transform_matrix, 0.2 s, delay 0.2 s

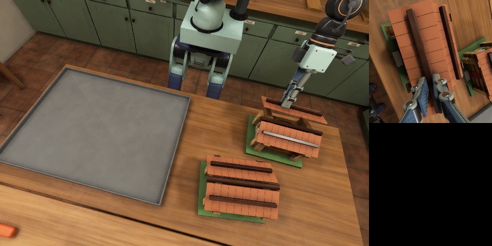R 387 341 192, 40 -2 -92, 91 -4 40, 11. Base. Camera 840 53 671, -49 -5 -87, -23 97 8
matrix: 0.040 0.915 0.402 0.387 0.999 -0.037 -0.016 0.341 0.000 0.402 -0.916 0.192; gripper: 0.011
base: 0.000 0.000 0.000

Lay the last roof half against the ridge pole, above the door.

matrix: 0.026 0.913 0.406 0.385 1.000 -0.026 -0.006 0.356 0.005 0.406 -0.914 0.167; gripper: 0.000
